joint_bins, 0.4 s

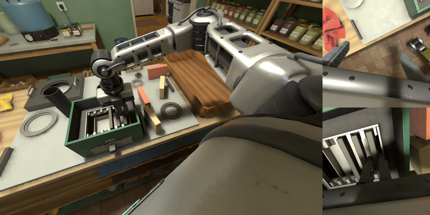R joints 93 33 -103 103 -90 79 -91, 425 -109 99, 0 0 -100, -33 -94 0, 12. L joints -18 139 28 119 121 -60 166, 406 238 289, 26 0 -97, -84 -50 -23, 110. Torso joints 404. Base. Head -38 50. Camera 100 -48 473, 50 -40 -76, -62 -78 0

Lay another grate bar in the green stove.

128 128 128 128 128 128 128 62 128 128 128 128 128 128 128 255 128 128 128 128 128 128
